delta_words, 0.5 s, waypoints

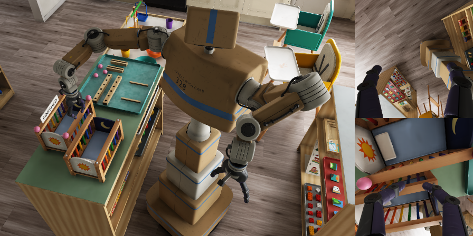R -477 1219 1061, 0 100 0, 51 0 86, 34, tips 0 -26 146, 0 25 147. L 222 983 524, 0 100 0, -74 0 67, 126, tips 0 75 146, 0 -74 147. Base. Camera 1439, 3 76 65, 100 -4 0

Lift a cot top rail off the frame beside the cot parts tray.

R left 1 up 6 near 20 cw 51 open 1t500500500i500501500 L near 1 tipaway 0
